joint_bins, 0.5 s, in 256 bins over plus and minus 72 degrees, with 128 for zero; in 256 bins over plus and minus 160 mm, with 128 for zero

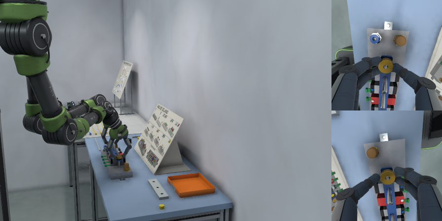R joints -56 18 80 -33 -76 -122, 430 187 890, -1 -1 -100, -100 2 1, 29, tips 0 -22 145, 12 23 146, -12 24 147. L joints 34 -7 110 22 -70 144, 430 406 889, -1 0 -100, 100 -1 -1, 20, tips 0 19 144, 12 -19 146, -12 -17 146. Torso joints 708. Base. Camera 168 -1431 1453, 29 94 -21, 96 -29 0

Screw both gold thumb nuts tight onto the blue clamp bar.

135 122 136 167 148 62 67 128 125 129 128 129 128 128 129 128 133 142 112 151 75 53 10 128 131 130 128 126 129 128 126 129 128 128 128 128
